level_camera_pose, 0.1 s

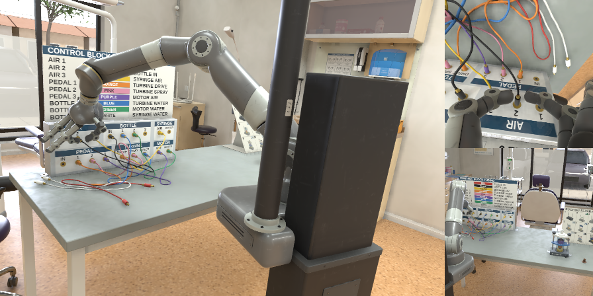R -491 301 1143, -27 90 33, -68 7 -73, 18, tips 0 -22 158, 30 125 157, 0 20 160, -30 122 160. Base. Camera 1283, 2 24 97, 100 -10 0
R377575536473590533432507427018t500500500i500500500m500500500r500500500 B500500500

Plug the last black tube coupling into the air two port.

R377576537t500499500i500500501r500504496
